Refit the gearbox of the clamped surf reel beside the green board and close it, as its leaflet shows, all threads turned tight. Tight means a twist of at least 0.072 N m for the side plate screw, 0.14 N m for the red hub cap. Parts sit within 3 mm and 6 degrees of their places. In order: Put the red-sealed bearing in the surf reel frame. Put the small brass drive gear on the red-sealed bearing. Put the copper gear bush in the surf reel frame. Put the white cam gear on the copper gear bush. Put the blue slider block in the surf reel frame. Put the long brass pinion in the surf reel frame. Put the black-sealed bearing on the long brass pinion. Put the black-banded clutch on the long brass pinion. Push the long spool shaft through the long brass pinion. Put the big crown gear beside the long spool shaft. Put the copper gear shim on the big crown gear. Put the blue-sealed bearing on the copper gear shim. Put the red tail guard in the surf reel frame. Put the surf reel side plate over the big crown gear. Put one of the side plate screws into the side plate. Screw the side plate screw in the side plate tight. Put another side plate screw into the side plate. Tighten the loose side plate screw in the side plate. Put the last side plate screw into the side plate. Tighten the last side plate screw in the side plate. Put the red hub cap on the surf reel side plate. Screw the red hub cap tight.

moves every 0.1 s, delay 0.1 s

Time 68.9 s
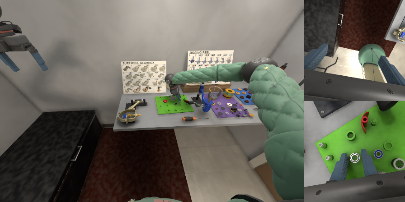C542 R566656430549587489477500403020e622556359 L368554360500600500600500506110e309535257 E496541

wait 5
R501501501
Re500494500
hold
hold
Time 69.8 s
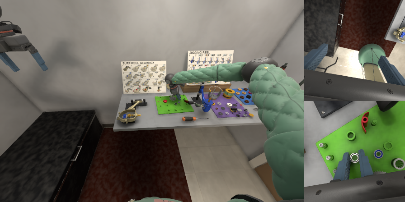C542 R566656430549586489477500403019e622556359 L368554360500600500600500506110e309535257 E496541

R501503500
R501500501
R500491501500500502500
R498480500501499506500
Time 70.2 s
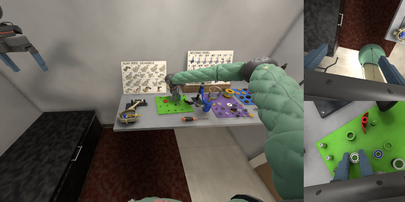C542 R566656430549586489477500403019e622556359 L368555360500600500600500506110e309535256 E496541

R489470494503497515500
R479467487504496523500
R466474478504496527500
R456486470504496527500
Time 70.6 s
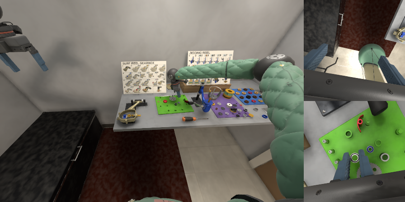C542 R562645427533594494481500402019e632551353 L368555360500600500600500506110e309535256 E496541

R451497465503496525500e528510481
R449500463503496525500e525511482
R448502462502495525500e521515484 Le499504498
R448503461502496525500e519520485
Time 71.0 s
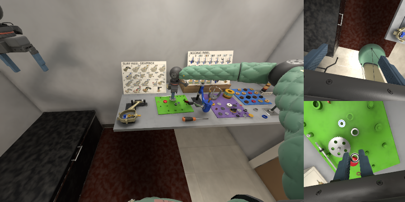C542 R542640414498600501487501401019e643554346 L368554360500600500600500506110e309535257 E496541

R449500462501496525500e516519487
R449502461501496525500
R449500461501496525500
R450500461501496525500
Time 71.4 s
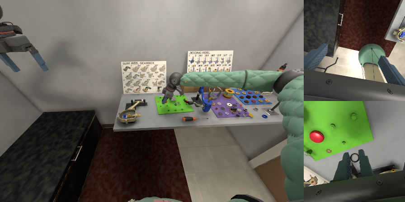C542 R521639398465593503493500400019e649562341 L368554360500600500600500506110e309535257 E496541

R451500461500496524500e505526493
R451501462500496524500e501529495
R456505466500496524500e499535494
R463513471499496524500e501540491
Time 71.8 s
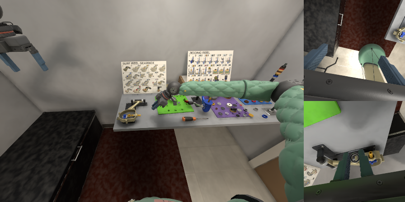C542 R501638383436577501498500400019e651574339 L368554360500600500600500506110e309535257 E496541

R477522483499496522500e502546486
R486528493499497519500e502550483
R488524498499498513500e497538490
R485514499e492518501
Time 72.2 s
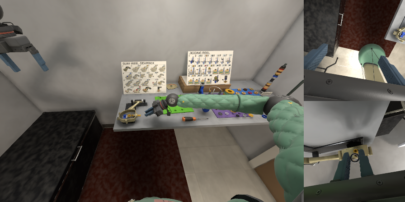C542 R489645374416555497504500400019e651592334 L368555360500600500600500506110e309535257 E496541

R489506500e493503505
R496503501
hold
hold
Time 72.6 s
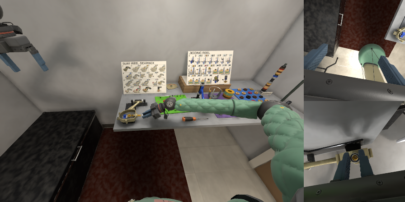C542 R485649374414550496505500400019e648597335 L368555360500600500600500506110e309535257 E496541

R497503501
R494503501
R493503501
R496502501
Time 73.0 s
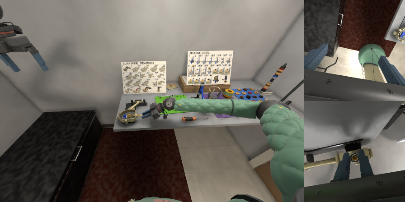C542 R484649374414550496505500400019e647597336 L368554360500600500600500506110e309535257 E496541

hold
hold
hold
R499501501
R499500501
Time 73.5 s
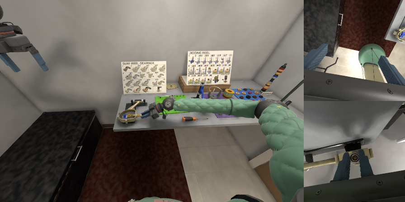C542 R483649374414551496505500400019e646597336 L368555360500600500600500506110e309535257 E496541

R498500500500500501500
R497500500
R495501500
R492501500
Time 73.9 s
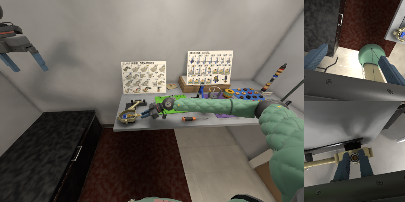C542 R482648374414550496504500400019e646597336 L368554360500600500600500506110e309535257 E496541

hold
R492501500
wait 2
R497501501
R501501501
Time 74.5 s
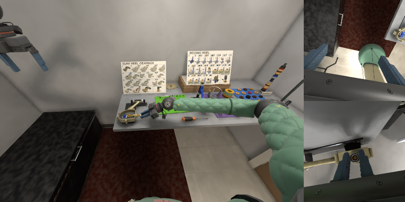C542 R482648374414551496505500400019e645597337 L368554360500600500600500506110e308535257 E496541

hold
R501501501500500500510
R500501501500500500508
hold
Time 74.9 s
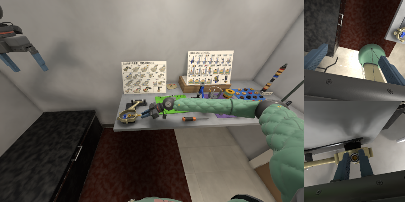C542 R483648374414551496505500400019e646597336 L368555360500600500600500506110e309535257 E496541

hold
R501502501500500499500
R502504500500499487500e493484512
R503505500501499475500e483467525
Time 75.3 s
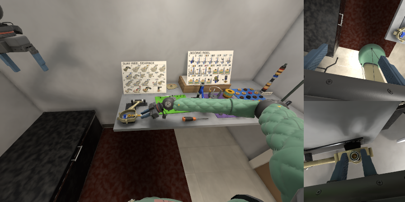C542 R482648374414551496505500400027e646597337 L368555360500600500600500506110e309535257 E496541

R503504502502500467500
R505504502502501464500
R506503502502500463500
R507502502502500463500e446452538
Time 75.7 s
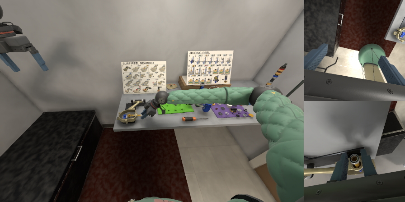C542 R483649373442581497505500400027e635581349 L368554360500600500600500506110e309535257 E496541

R508501502502500463500e439452536
R508500502502500464487
R506499501502500474500
R503500500501500488500
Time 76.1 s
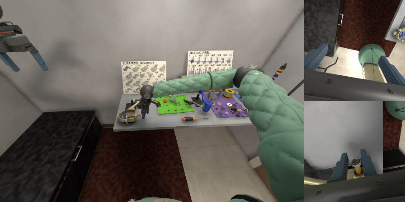C542 R486649374490599500505500400021e613563363 L368554360500600500600500506110e309535257 E496541

hold
hold
R498502501
R494502501
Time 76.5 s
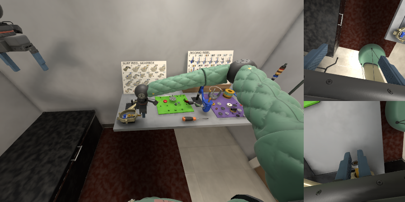C542 R487649374500600501504501400014e608560366 L368554360500600500600500506110e309535257 E496541

R494501500
R496500500
R496500500
R495500500
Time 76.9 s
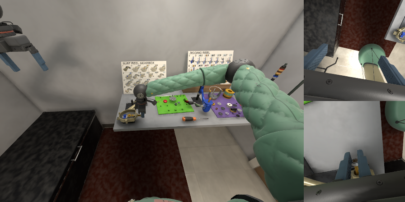C542 R486648374501600501504501400014e606560366 L368554360500600500600500506110e309535257 E496541

R491501500
R486501500
R486501500
hold
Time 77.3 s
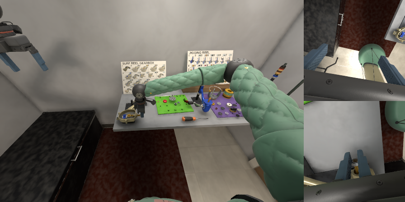C542 R484648374502600501504500400014e603560367 L368554360500600500600500506110e308535257 E496541

R487501500
hold
hold
R490501500
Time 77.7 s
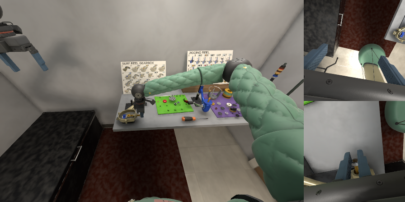C542 R484648374503600500504500400014e602559367 L368554360500600500600500506110e308535257 E496541

R494500500
R496500500
R495500500
R492500500
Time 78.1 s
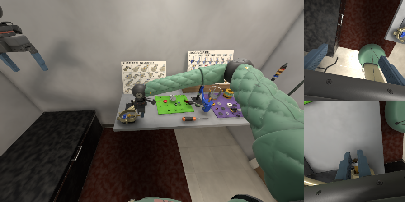C542 R485648374503600500504500400014e604560367 L368554360500600500600500506110e309535257 E496541

R488500500
R486500500
R483500500
R483500500
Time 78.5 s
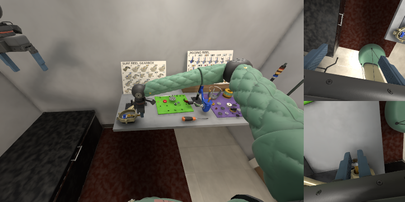C542 R484648374503600500504500400014e602560367 L368554360500600500600500506110e308535257 E496541

hold
hold
hold
R489501499
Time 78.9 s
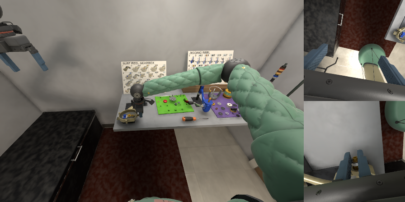C542 R482648374503600500504500400014e601560368 L368554360500600500600500506110e309535257 E496541

R485501499
R482500499
R483500499
R486501500
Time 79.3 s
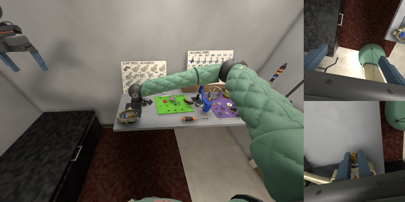C542 R479648374503600501504500400014e599560368 L368554360500600500600500506110e309535257 E496541

R487501500e495498502
R487501500499499504500 Le500499498
Re498501501
Le499496496
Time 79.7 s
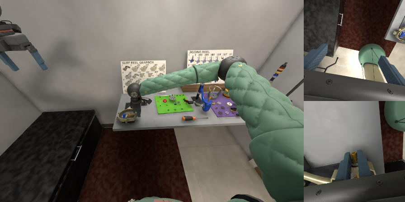C542 R479647374504600500504500400014e596558369 L368553360500600500600500506110e308536257 E496541

Re502505500
Le499497497
Re500504500
hold
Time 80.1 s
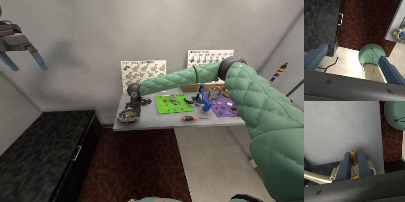C542 R478648374503600500505500400014e597559369 L368554360500600500600500506110e308536257 E496541

hold
R497501500
R502501500
R503494500
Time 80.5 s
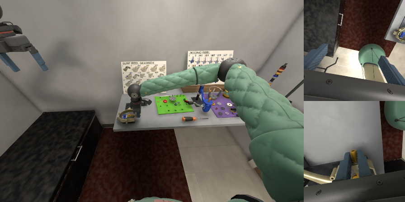C542 R478648373502600500505500400014e597560369 L368554360500600500600500506110e309535257 E496541

R504487501500499501500
R510486505500493499500
R520491510501487496500
R533497517501484494500
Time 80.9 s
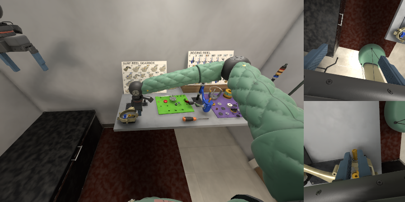C542 R482643374503600500511500401014e601557368 L368554360500600500600500506110e309535257 E496541

R544501523501483492519
R552503527502480492500e526484490
R553503528504478491500
R555504529505477491500
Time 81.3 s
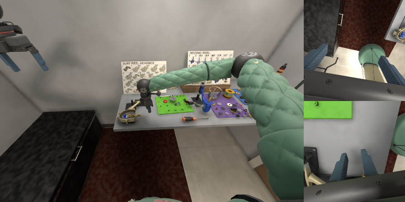C542 R500643383513599505537500407034e609553365 L368555360500600500600500506110e309535257 E496541

R553505529505477491500
R553505530505477491500e530485485
R552505530506477492500e532485483
R553504531507476493500e535487480
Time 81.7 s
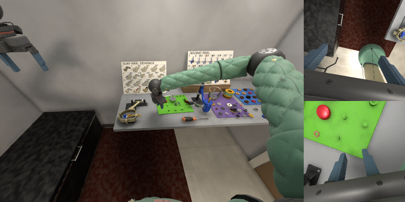C542 R521644395521596518565500424033e621547359 L368554360500600500600500506110e309535257 E496541

R552503530508477493500e537490478
R551504529508478494500e537493476
R550505529508479495500e538495474
R543507526507481496500e533497476
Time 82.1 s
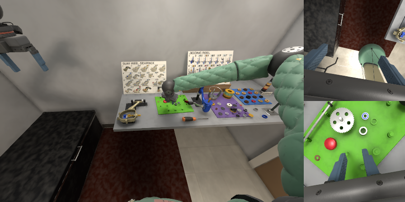C542 R542645407521591535586500449033e636543350 L368554360500600500600500506110e309535257 E496541

R534508521507483497500e526500480
R519512512505488498500
R508514506503493499500
R501512502501497500500
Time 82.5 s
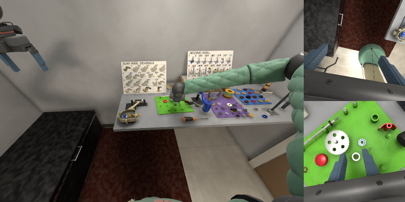C542 R554648414515587547595500469033e646544343 L368554360500600500600500506110e309535257 E496541

hold
hold
hold
R501507501
R501513501
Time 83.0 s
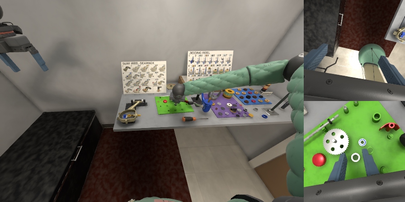C542 R554650414515587548595500470033e647545342 L368554360500600500600500506110e309535257 E496541

R501517501
R501515501
R501510500
hold
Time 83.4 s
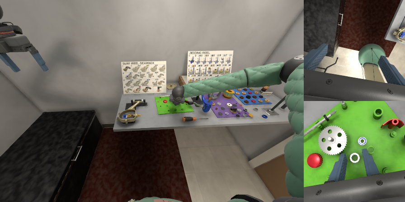C542 R554655414515587547595500470033e646548343 L368555360500600500600500506110e309535257 E496541

hold
R501502501500500500467
hold
hold
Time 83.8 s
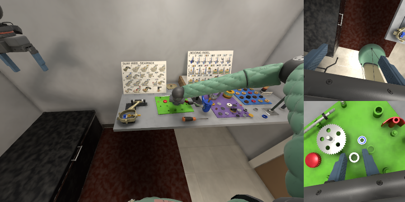C542 R554656414515587548595500470030e646548343 L368554360500600500600500506110e309535257 E496541

hold
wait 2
R500493500497502501500
R498485498493506503500
R487483489484514507500
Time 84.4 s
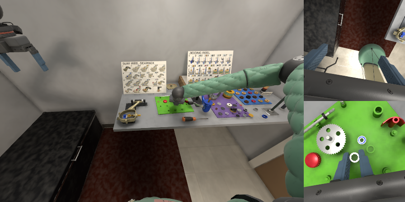C542 R554655413515587546595500469020e646548343 L368555360500600500600500506110e309535257 E496541

R474489478476521511500e487492509
R460494469472524515500
R452499466473524517500
R447502463473525521500
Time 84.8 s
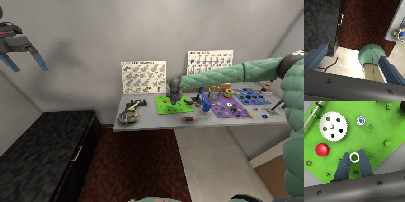C542 R544649406510598517584501446020e642545346 L368554360500600500600500506110e309535257 E496541

R444501463474526525500e501527501
R444500464477526528500e509532495
R442499465479527530500e514537490
R442498468482527532500e517541486
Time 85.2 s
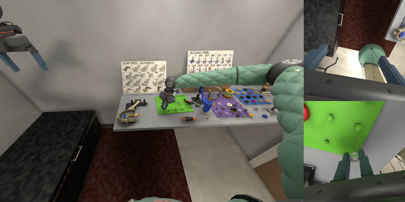C542 R522648390477596484559501419020e641556347 L368554360500600500600500506110e309535257 E496541

R443498469484527533500e518544483
R447498473489524530500
R454499476492521527500
R466502485495518524500
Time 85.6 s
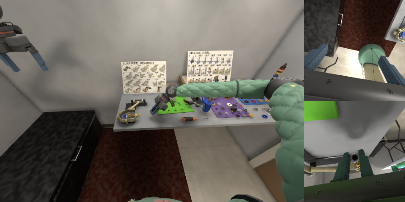C542 R499647378434573482526500404020e646573343 L368554360500600500600500506110e309535257 E496541

R478506493497516521500
R483506498499510514500
R484505499
R489503500500501501500
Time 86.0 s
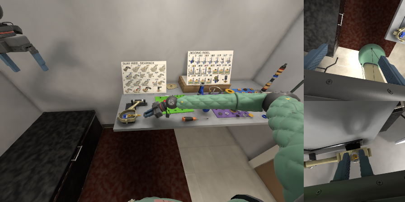C542 R487647374414551495505500400020e648587338 L368554360500600500600500506110e309535257 E496541

hold
hold
hold
hold
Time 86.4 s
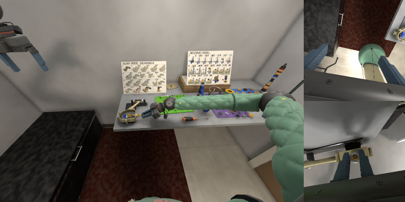C542 R485648374414550496504500400020e647587339 L368555360500600500600500506110e309535257 E496541

R498502501
R496502501
R495502501
R496502501
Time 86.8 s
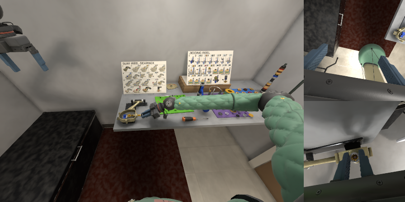C542 R484648374414550496505500400020e646587340 L368554360500600500600500506110e309535257 E496541

R498502501
hold
hold
R495502501e494494506
